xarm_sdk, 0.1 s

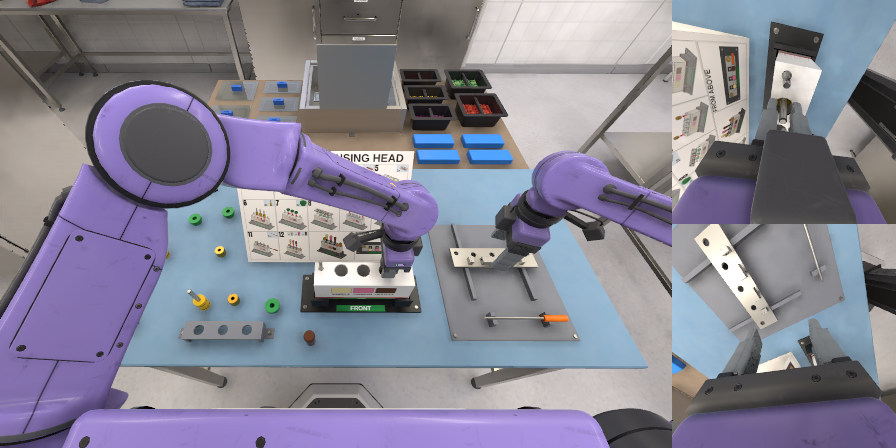R 420 -346 178, 0 0 -100, -95 30 0, 67. L 399 -113 134, 0 1 -100, -100 0 0, 21. Base. Head 0 55. Camera 122 0 693, 58 0 -82, 0 -100 0
right.set_servo_cartesian([419.6, -345.9, 177.7, -180.0, 0.1, -107.6])
right.set_gripper_position(604)
left.set_servo_cartesian([399.0, -113.2, 134.5, -179.8, 0.3, -90.1])
left.set_gripper_position(188)
base.move(0.0, 0.0, 0.0)
head.move(0.0, 54.9)

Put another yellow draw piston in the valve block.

right.set_servo_cartesian([419.7, -346.1, 177.3, -180.0, 0.1, -107.6])
left.set_servo_cartesian([399.2, -113.4, 146.3, -179.8, 0.3, -90.1])
base.move(0.1, 0.0, 0.0)
head.move(0.1, 54.7)
